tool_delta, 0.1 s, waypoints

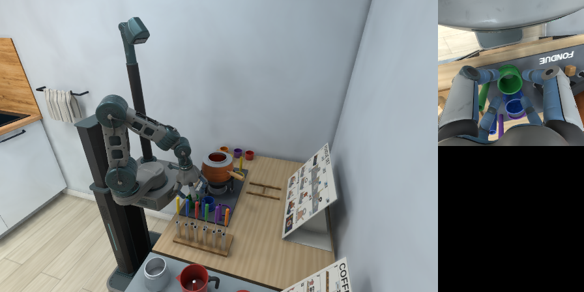R -123 741 859, 11 99 9, 95 -13 27, 67, tips 0 -43 157, 43 0 157, 0 43 157, -43 0 157. Base. Camera 1671, 0 49 87, 100 0 0

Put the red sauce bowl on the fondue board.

R501509455500500500502t500500500i501500500m500501500r499500500 B500500500
